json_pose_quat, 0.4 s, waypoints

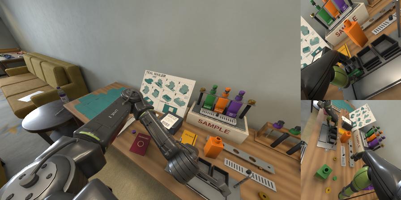R 392 -400 240, 0 0 -100, 47 88 0, 96, tips 15 -12 123, 23 106 124, 6 106 125, -10 40 66, -21 39 60. L 366 23 51, 7 0 -100, -100 3 -7, 14, tips 15 -32 124, 24 -61 125, 6 -61 125, -10 -40 66, -21 -39 59. Base. Head 34 35. Camera 95 47 543, 68 46 -57, 56 -83 0
{"right": {"position": [0.392, -0.400, 0.240], "rotation": [0.000, -0.242, -0.970, -0.002], "gripper": 0.096, "thumb": [0.015, -0.012, 0.123], "index": [0.023, 0.106, 0.124], "middle": [0.006, 0.106, 0.125], "ring": [-0.010, 0.040, 0.066], "little": [-0.021, 0.039, 0.060]}, "left": {"position": [0.366, 0.023, 0.051], "rotation": [0.025, -0.696, 0.717, -0.025], "gripper": 0.014, "thumb": [0.015, -0.032, 0.124], "index": [0.024, -0.061, 0.125], "middle": [0.006, -0.061, 0.125], "ring": [-0.010, -0.040, 0.066], "little": [-0.021, -0.039, 0.059]}, "base": [0.000, 0.000, 0.000], "head": [0.589, 0.603]}

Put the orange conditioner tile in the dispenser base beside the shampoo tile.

{"right": {"middle": [0.005, 0.106, 0.125]}, "left": {"position": [0.366, 0.023, 0.060], "gripper": 0.021, "thumb": [0.015, -0.027, 0.124], "index": [0.024, -0.067, 0.125], "middle": [0.006, -0.066, 0.125], "ring": [-0.010, -0.040, 0.065]}}
